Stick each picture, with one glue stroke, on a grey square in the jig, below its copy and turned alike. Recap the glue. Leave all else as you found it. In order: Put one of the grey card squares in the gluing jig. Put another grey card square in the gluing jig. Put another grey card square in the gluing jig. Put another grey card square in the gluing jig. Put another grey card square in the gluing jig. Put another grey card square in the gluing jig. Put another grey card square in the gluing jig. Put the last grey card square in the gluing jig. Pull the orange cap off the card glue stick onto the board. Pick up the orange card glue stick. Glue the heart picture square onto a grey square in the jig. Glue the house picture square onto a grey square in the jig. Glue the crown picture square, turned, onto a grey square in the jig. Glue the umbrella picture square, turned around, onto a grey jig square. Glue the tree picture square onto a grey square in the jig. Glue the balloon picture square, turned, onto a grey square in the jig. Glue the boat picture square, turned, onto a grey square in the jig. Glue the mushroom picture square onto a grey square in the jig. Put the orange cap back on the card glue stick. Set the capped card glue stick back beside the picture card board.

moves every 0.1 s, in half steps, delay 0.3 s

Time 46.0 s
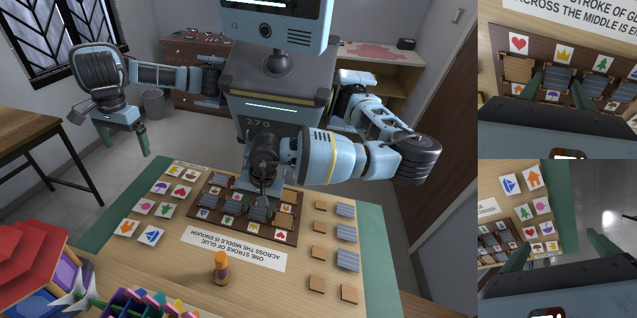C540 R426600376500600499405501530110e398570444 L516637355499600499405499530058e593581348

L586500450500504500500
L594502444500504500500
L594506444501504499500
L594498442499504499500
L596500443499504499500
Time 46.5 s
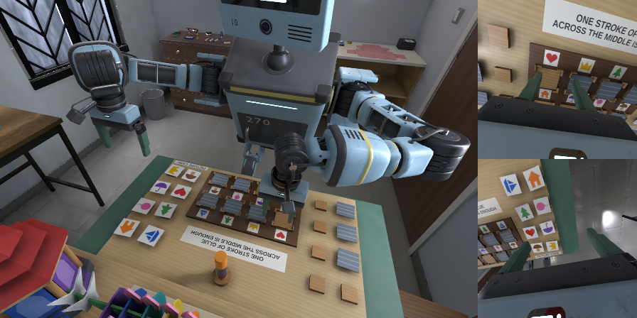C540 R427600376500600499405501530110e398568444 L531633345499600499405499532058e606578349

L596502443500504500500e569500527
L592502444501504499500
L586500447
L570500457499502499500
L554502469499502499500
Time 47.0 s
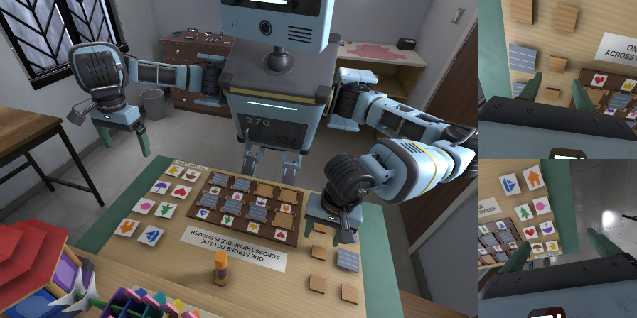C540 R426600376500600499405501530110e398569444 L556634329499600499406500535058e628580355

L530502481
L513502493500502500500
hold
hold
hold
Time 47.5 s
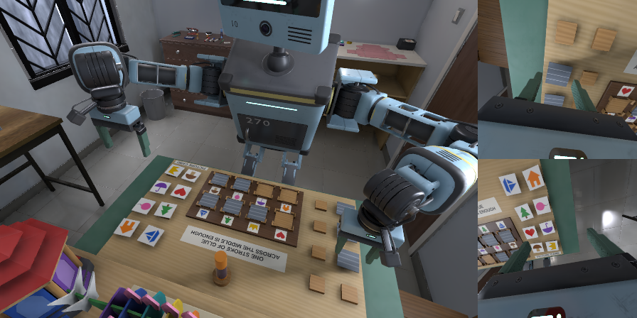C540 R426600376500600499405501530110e398569444 L571634320500600499407500537058e638582359

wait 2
L499508501
L497518500
L497526500500498500500
L496528501
L497520503
L499510501
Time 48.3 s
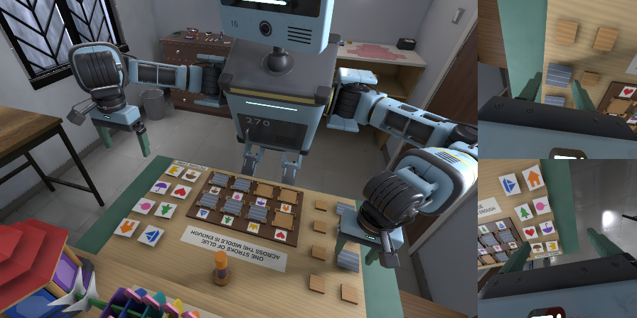C540 R426600376500600499405501530110e398569444 L570636320500600499407500538058e638583359

hold
L500502500
L500500500500500500489
L500500500
hold
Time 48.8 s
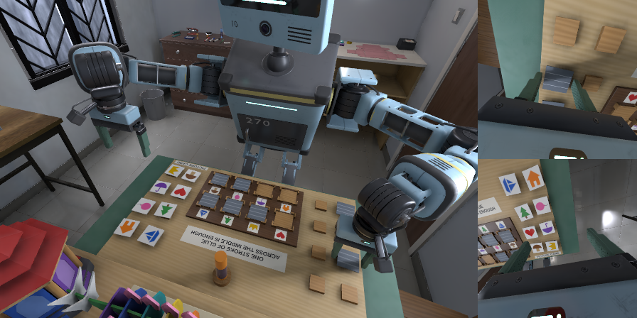C540 R426600376500600499405501530110e398569444 L570640320500600499407500537058e637585359

hold
hold
L500494500500500500497
L500484500
L497472503
L492468511e496480499
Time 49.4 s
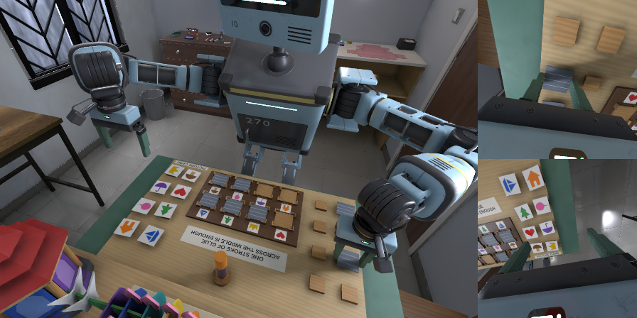C540 R426600376500600499405501530110e398569444 L570640320500600499407500537050e637585359

L470476533e490480496
L449488557500498500500
L435496574500496500500
L430500582
L427500585501496501500
